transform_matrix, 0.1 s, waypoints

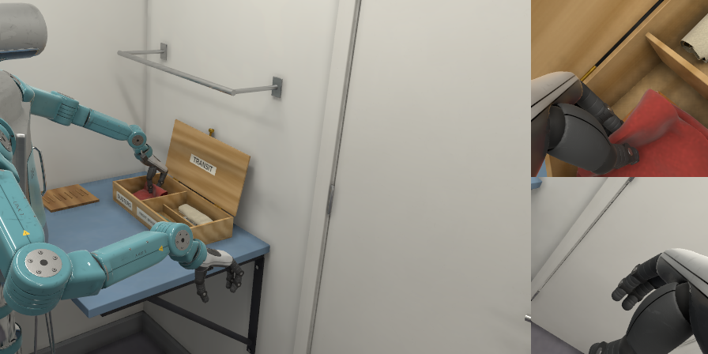R 515 -299 962, 16 6 -99, 94 31 17, 52, tips 15 13 124, 21 80 125, 4 80 125. L 507 565 850, -16 -6 -99, -93 -34 17, 0, tips 13 -35 125, 19 -51 125, 5 -50 127. Base. Camera 191 -1362 1675, 34 87 -36, 94 -33 9
right matrix: -0.314 0.936 0.158 0.515 0.950 0.308 0.058 -0.299 0.005 0.168 -0.986 0.962; gripper: 0.052; thumb: 0.015 0.013 0.124; index: 0.021 0.080 0.125; middle: 0.004 0.080 0.125
left matrix: 0.344 -0.926 -0.159 0.507 -0.939 -0.339 -0.059 0.565 0.001 0.169 -0.986 0.850; gripper: 0.000; thumb: 0.013 -0.035 0.125; index: 0.019 -0.051 0.125; middle: 0.005 -0.050 0.127
base: 0.000 0.000 0.000

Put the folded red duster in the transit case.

right matrix: -0.317 0.935 0.158 0.515 0.948 0.312 0.059 -0.299 0.005 0.169 -0.986 0.962; middle: 0.004 0.079 0.125
left matrix: 0.343 -0.926 -0.158 0.513 -0.939 -0.338 -0.055 0.566 -0.003 0.167 -0.986 0.842; thumb: 0.017 -0.060 0.116; index: 0.020 -0.036 0.119; middle: 0.005 -0.040 0.121
